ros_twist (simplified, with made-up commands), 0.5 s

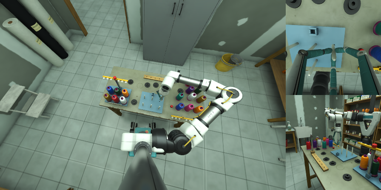R 407 -168 117, 0 0 -100, -60 -80 0, 6, tips 0 -9 199, 9 6 200, -8 5 200. Base. Camera 72 -6 1038, 36 2 -93, 3 -100 0

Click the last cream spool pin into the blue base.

twist: {linear: {x: -0.013, y: -0.003, z: -0.011}, angular: {x: 0.00, y: 0.00, z: 0.00}}
gripper: {position: 0.000}
thumb: {thumb_x: 0.000, thumb_y: 0.000, thumb_z: 0.000}
index: {index_x: 0.000, index_y: 0.000, index_z: 0.000}
middle: {middle_x: 0.000, middle_y: 0.000, middle_z: 0.000}
cmd_vel: {linear: {x: 0.000, y: 0.000}, angular: {z: 0.000}}
